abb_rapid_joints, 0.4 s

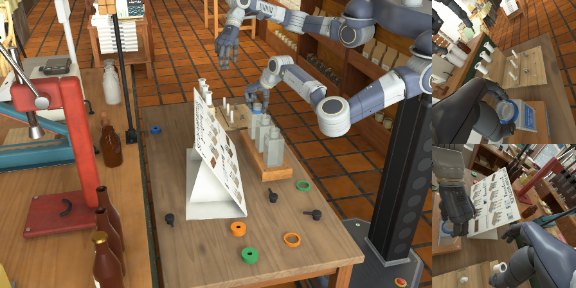R joints 61 87 -66 73 103 -82 -37, 543 -322 295, 0 0 -100, 64 76 0, 73, tips 15 3 124, 24 91 126, 6 90 126, -10 40 66, -21 39 60. L joints -3 70 -74 76 58 -63 16, 466 -187 155, -1 -2 -100, -49 87 -1, 44, tips 15 -17 124, 24 -77 126, 6 -76 125, -10 -42 56, -22 -42 51. Torso joints 599. Base. Camera 908 1175 861, -17 -84 -52, -98 21 -2
T_ROB_R: MoveAbsJ [61.4,87.1,-66.1,73.5,102.9,-82.4,-37.4], vmax, fine, tool0;
T_ROB_R: g_MoveTo 72.6;
T_ROB_R: Set_thumb [14.9,2.9,124.5];
T_ROB_R: Set_index [24.2,90.5,125.5];
T_ROB_R: Set_middle [6.2,90.4,125.6];
T_ROB_R: Set_ring [-9.7,39.9,66.0];
T_ROB_R: Set_little [-21.4,39.1,59.7];
T_ROB_L: MoveAbsJ [-3.2,70.2,-74.2,75.9,58.1,-62.8,15.9], vmax, fine, tool0;
T_ROB_L: g_MoveTo 44.1;
T_ROB_L: Set_thumb [14.7,-17.2,124.4];
T_ROB_L: Set_index [23.6,-76.6,125.6];
T_ROB_L: Set_middle [6.0,-76.0,125.1];
T_ROB_L: Set_ring [-10.4,-42.1,56.0];
T_ROB_L: Set_little [-21.9,-41.9,50.5];
Set_torso [598.9];
Set_base [0.0,0.0,0.0];

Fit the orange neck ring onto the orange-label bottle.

T_ROB_R: MoveAbsJ [61.4,87.0,-66.1,73.6,102.8,-82.3,-37.4], vmax, fine, tool0;
T_ROB_R: g_MoveTo 73.0;
T_ROB_R: Set_thumb [15.0,2.2,124.4];
T_ROB_R: Set_index [24.2,90.7,125.5];
T_ROB_R: Set_middle [6.2,90.6,125.6];
T_ROB_R: Set_ring [-9.8,39.8,66.0];
T_ROB_R: Set_little [-21.6,39.3,59.2];
T_ROB_L: MoveAbsJ [-3.3,72.4,-73.2,76.5,59.7,-64.7,16.2], vmax, fine, tool0;
T_ROB_L: g_MoveTo 61.5;
T_ROB_L: Set_thumb [14.8,-8.7,124.3];
T_ROB_L: Set_index [23.7,-84.8,125.6];
T_ROB_L: Set_middle [6.0,-84.6,125.1];
T_ROB_L: Set_ring [-9.9,-39.9,60.7];
T_ROB_L: Set_little [-21.4,-40.2,55.1];
Set_torso [599.9];
Set_base [-0.1,0.0,0.0];
